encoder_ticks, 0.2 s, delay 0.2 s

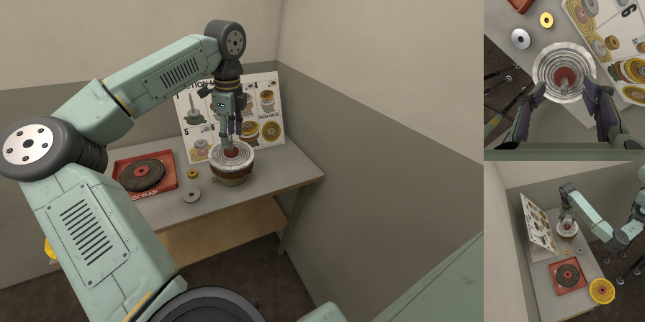R joints -27 110 71 97 67 105 -120, 650 -205 997, 0 0 -100, 68 -73 0, 66. Torso joints 580. Camera 230 -37 1315, 66 -32 -68, -44 -90 0
1741,3301,2852,3151,2809,3246,686,66,580

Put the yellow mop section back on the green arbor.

1639,3317,2770,3194,2810,3266,723,66,580
